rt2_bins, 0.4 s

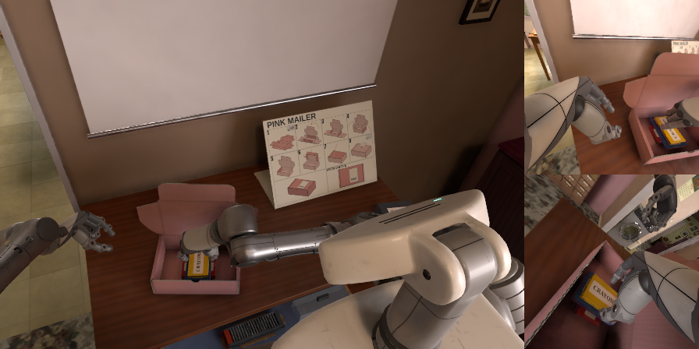R 568 148 828, 23 -5 -97, 33 94 3, 37, tips 13 14 134, 17 84 136, 7 48 68, -11 47 60. L 623 357 931, -12 -62 -77, -98 19 0, 16, tips 15 -28 134, 16 -74 135, 7 -47 80, -11 -43 71. Base. Camera -63 258 1745, 67 -30 -68, -36 -93 6

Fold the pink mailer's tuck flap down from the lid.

0 117 123 191 142 131 89 145 127 125 128 128 134 128 128 128 134 128 127 133 128 128 128 128 128 128 211 128 128 128 128 128 128 128 128 128 128 128 128 128 128 128
